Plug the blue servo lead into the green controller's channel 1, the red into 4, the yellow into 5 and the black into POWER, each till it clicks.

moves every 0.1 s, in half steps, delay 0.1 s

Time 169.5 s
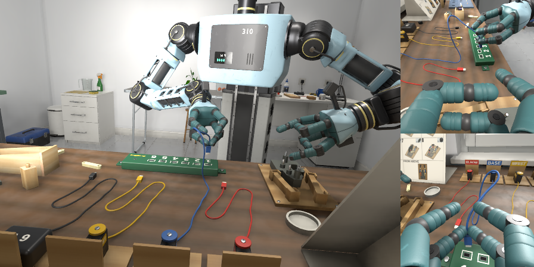C516 R508543393514534407401503487016t519484631i519516631m481508630r481493630e444535495 L551539377412546513514499599008t519545631i519520593m481456631r481480593e645510432

R504526519474536500500
R505528515480528501500e571528541
R504522512e550518530
R503514507e530510517
R500506504e512504508
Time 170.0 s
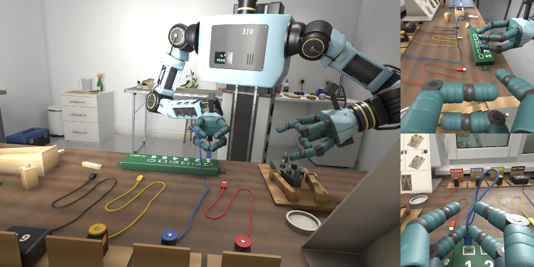C516 R508548396495520402400503506016t519484631i519516631m481508630r481493630e458543505 L551539377412546513514499599008t519545631i519520593m481456631r481480593e645510432

Re504500500
hold
hold
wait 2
R497502505496498500500
R497504508491496499500e501500520
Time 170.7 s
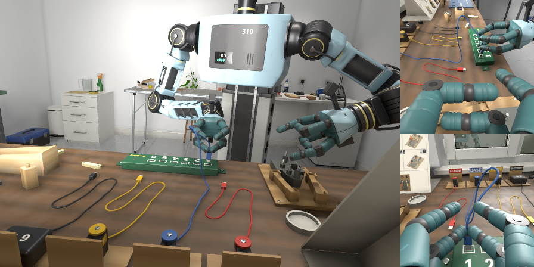C516 R508548396494520402400503507016t519484631i519516631m481508630r481493630e460543506 L551539377412546513514499599008t519545631i519520593m481456631r481480593e645510432

R496506509487494499500e503500528
R498508511487494499500e507500530
R499508509e510500525
R498508506e515500521
R501508503497498501500e517502518
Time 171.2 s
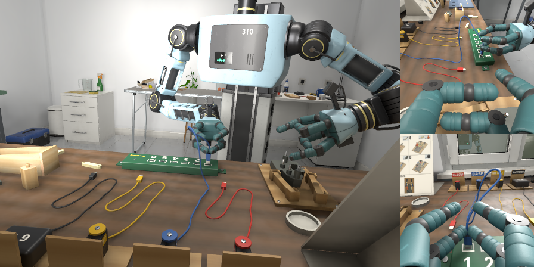C516 R508550397497513401400504503016t519484631i519516631m481508630r481493630e460543510 L551539377412546513514499599008t519545631i519520593m481456631r481480593e645510432

R499508502e520502517
R499508502e521504516
R501510503e521504516
R501512503e521504516
R501514503e519502515
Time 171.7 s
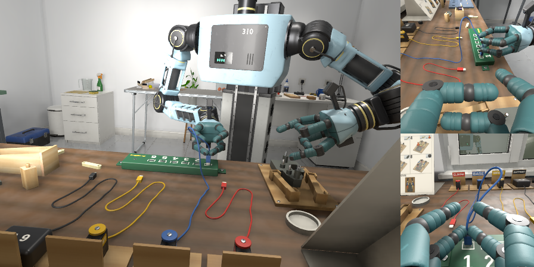C516 R508551397498512401400504502016t519484631i519516631m481508630r481493630e464543513 L551539377412546513514499599008t519545631i519520593m481456631r481480593e645510432

R499516502m500492496e515502510
R499518502m500488494
Rm500485493
R497512501m500485493
R497506501
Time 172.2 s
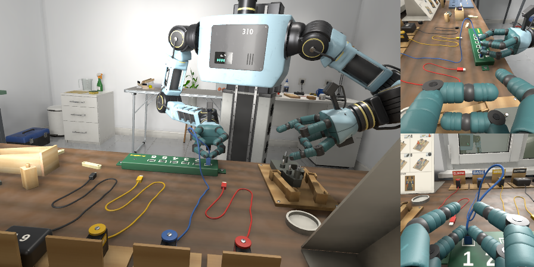C516 R508553397498511401400503502016t519484631i519516631m481508630r481493630e467544515 L551539377412546513514499599008t519545631i519520593m481456631r481480593e645510432

R499504502
hold
hold
R499504502
hold
hold
Rm500507499r500493499
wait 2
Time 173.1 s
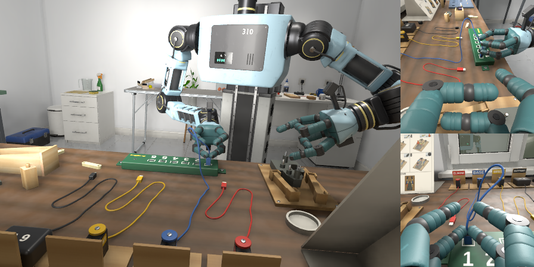C516 R508553397498512401400503502016t519484631i519516631m481508630r481492630e467544515 L551539377412546513514499599008t519545631i519520593m481456631r481480593e645510432

Rm500507499r500493499
R499498502m500507500r500496500
Rm500502501r500498501
Rm500499502r500501502
hold
